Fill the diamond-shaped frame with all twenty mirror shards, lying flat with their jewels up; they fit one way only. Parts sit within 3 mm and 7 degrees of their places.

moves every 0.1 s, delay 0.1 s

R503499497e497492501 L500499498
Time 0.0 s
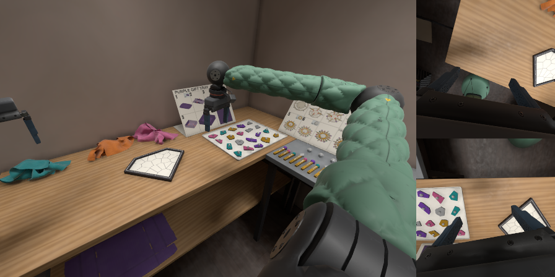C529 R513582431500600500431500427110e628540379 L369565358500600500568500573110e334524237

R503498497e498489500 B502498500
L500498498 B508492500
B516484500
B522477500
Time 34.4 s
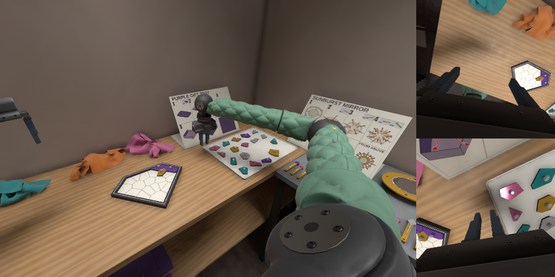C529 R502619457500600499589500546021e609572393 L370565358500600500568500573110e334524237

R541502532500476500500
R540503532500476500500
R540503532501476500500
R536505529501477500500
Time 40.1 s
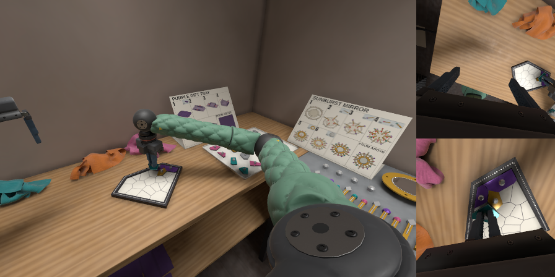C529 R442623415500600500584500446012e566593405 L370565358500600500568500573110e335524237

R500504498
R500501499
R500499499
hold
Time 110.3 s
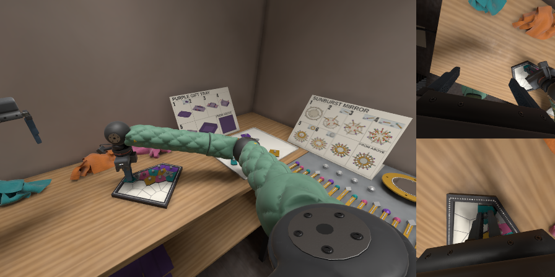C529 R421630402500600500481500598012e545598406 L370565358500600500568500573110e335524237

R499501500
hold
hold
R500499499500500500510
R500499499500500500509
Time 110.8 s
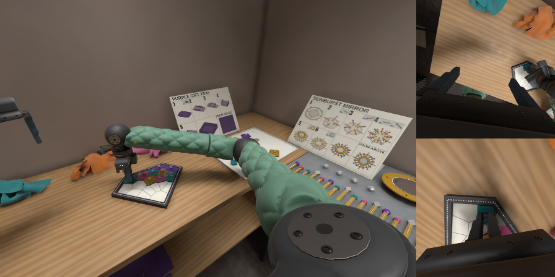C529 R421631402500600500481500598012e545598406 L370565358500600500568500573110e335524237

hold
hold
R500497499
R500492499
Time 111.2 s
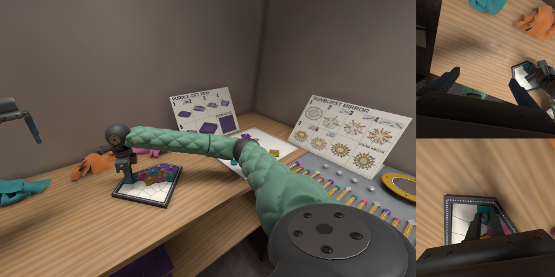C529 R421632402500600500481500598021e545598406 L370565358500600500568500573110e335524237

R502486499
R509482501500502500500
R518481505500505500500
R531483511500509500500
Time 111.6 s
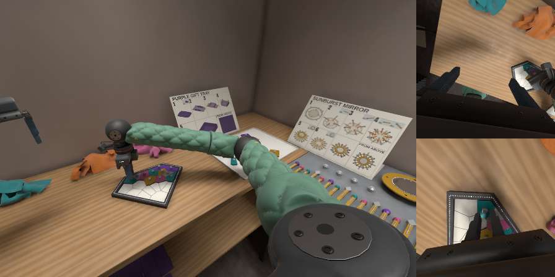C529 R423626403500600500483500599021e546596407 L370565358500600500568500573110e335524237

R542487515500511500500
R553489519500513500500
R557490520500514500500
R560492521500514499500
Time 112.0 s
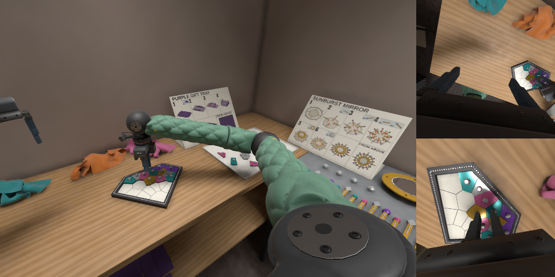C529 R442622410499600500500500600021e563592406 L370565358500600500568500573110e335524237

R563494522500514499500
R565495523500514500500
R566495523500514500500
R565496522500513500500
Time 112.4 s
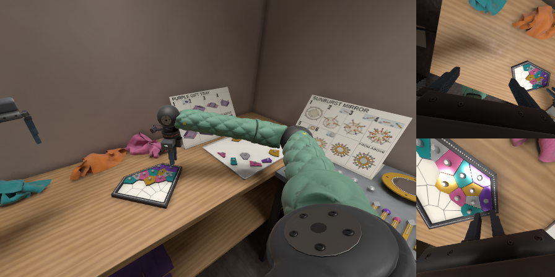C529 R469620420499600500521500598021e589583401 L370565358500600500568500573110e335524237

R564497523500513500500
R565498523500514499500
R563498522500514499500
R564499523500514500500
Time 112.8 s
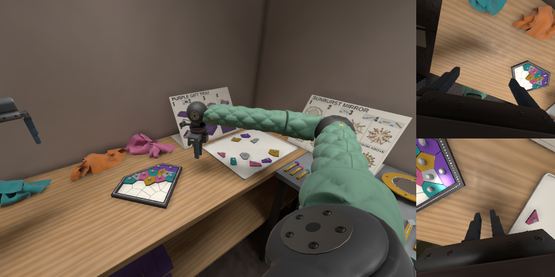C529 R496619429500600500540500592021e614568391 L369565358500600500568500573110e334524237

R564500523500513500500
R566501523500514500500
R564501522500514500500e526473476
R560502521500514500500
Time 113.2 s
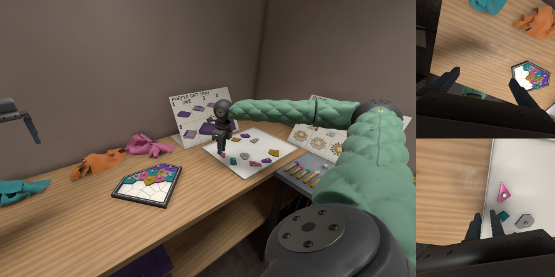C529 R524620439500600499558501581021e631550378 L369565358500600500568500573110e334524237

R555504519500513500500
R549506517500513499500
R540507513500512499500
R528508509501510500500
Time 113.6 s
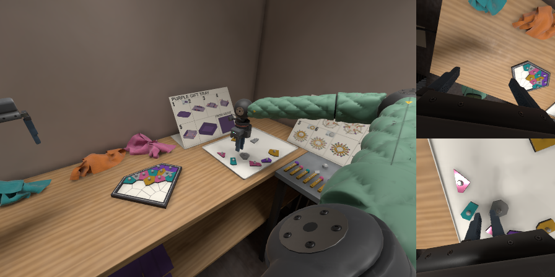C529 R546623447500600499573501569021e640540368 L369565358500600500568500573110e334525237

R517509505501507500500
R507507501
R502505500
R500502499
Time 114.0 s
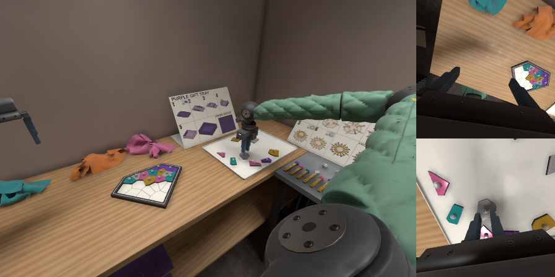C529 R552627450500600500578501562021e641537365 L369565358500600500568500573110e334525237

hold
hold
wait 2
R500504499500502500500
R500510499
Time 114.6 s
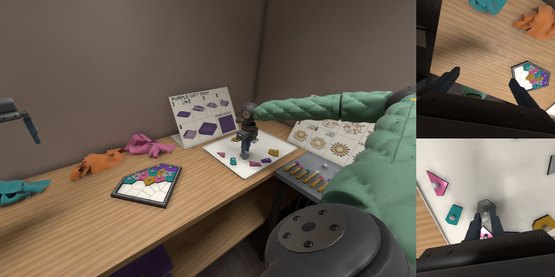C529 R552628450500600500578500562021e641537365 L369565358500600500568500573110e334525237

R500511498
R500507499500501500500
R500502499
hold
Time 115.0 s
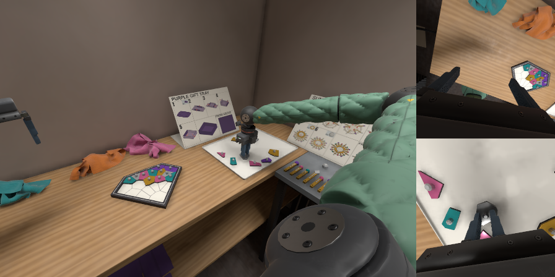C529 R552632450500600499580501561021e640538366 L369565358500600500568500573110e334525237

R500498498501500500480
hold
hold
hold
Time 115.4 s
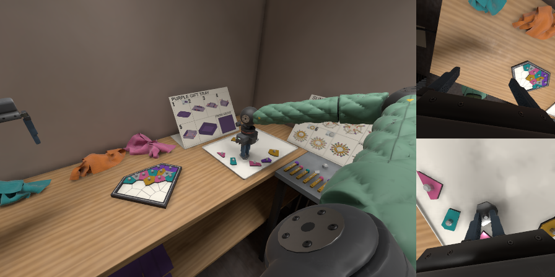C529 R552633449500600500580500560015e641538366 L369565358500600500568500573110e334525237

hold
hold
R500494499
R499488499500499500500
R494483496500497500500
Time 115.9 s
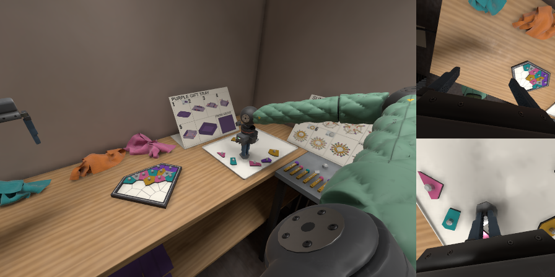C529 R552632449500600500580500560012e641538366 L369565358500600500568500573110e334525237

R486481492500495500500
R473482486500491500500
R462485482500489500500
R454488479500487500500
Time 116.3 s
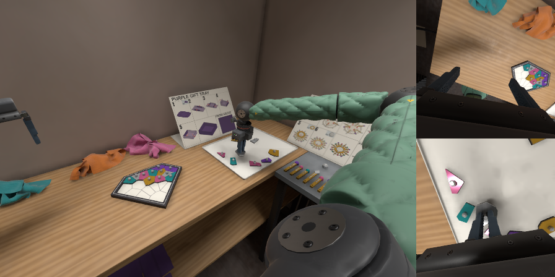C529 R544625446500600500573500568012e640539367 L369565358500600500568500573110e334525237

R449490477500486500500
R445491474500486500500
R442492472500486500500
R441493471500486500500
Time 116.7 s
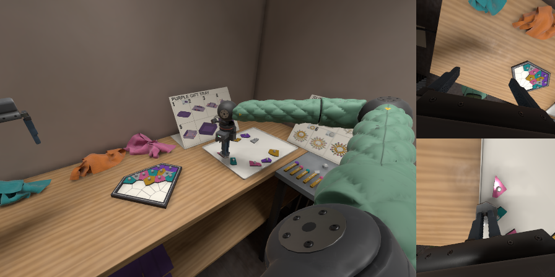C529 R522621436500600500558500581012e634548375 L369565358500600500568500573110e334525237

R441495471499486500500
R442496472500487501500
R441496472500486501500e452539530
R442496473500486500500
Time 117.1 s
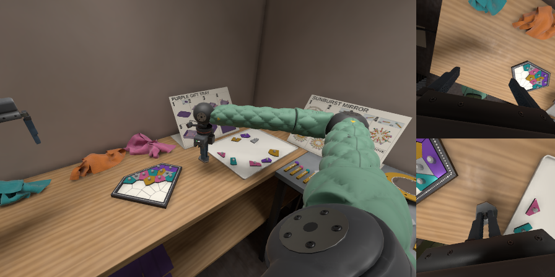C529 R497620425500600500540500592012e620563387 L369565358500600500568500573110e334524237

R441497472500486500500
R442499472500486500500
R442498472500486500500
R442499472500487500500
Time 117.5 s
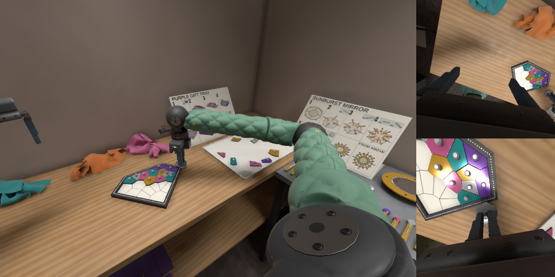C529 R471619414500600499520500598012e599578398 L370565358500600500568500573110e335524237

R442500472500487501500e436525516
R445502474500486501500
R448502475501486501500
R455503478501487500500
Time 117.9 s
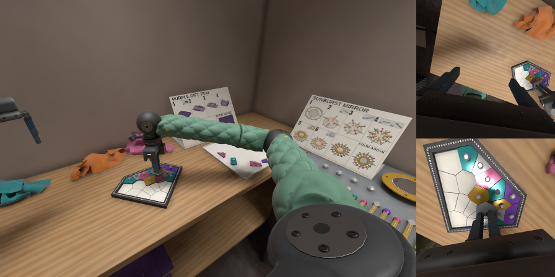C529 R447620403500600499500501600012e574588405 L370565358500600500568500573110e335524237

R462504481500487500500
R474505487500490500500
R483506491500493501500
R492506495
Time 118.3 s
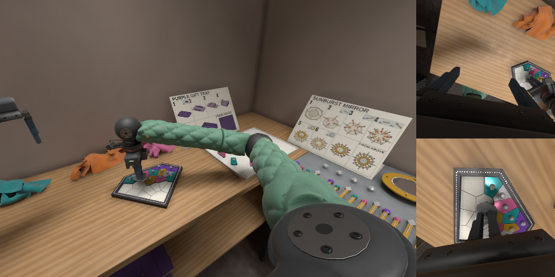C529 R433623397500600500484500599012e557593407 L370565358500600500568500573110e335524237

R498505497500499500500
R500503499
R500501499
hold
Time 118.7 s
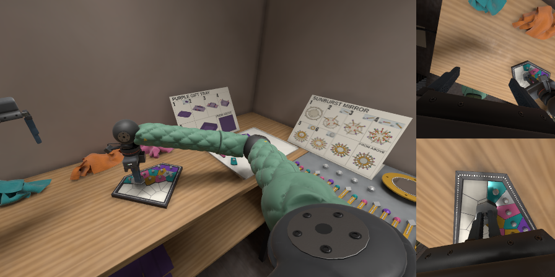C529 R432626396500600499482501598012e555595407 L370565358500600500568500573110e335524237

hold
hold
R500503498
R500509497
R500510498
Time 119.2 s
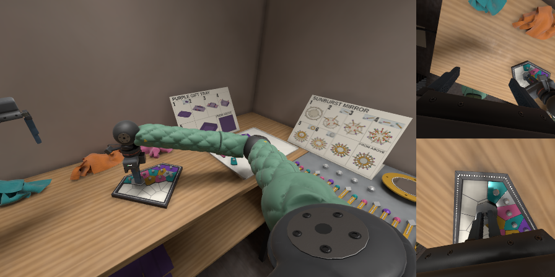C529 R432627396500600499482501598012e555595407 L370565358500600500568500573110e335524237

R501508499
R501505500
R500503500
R500501500
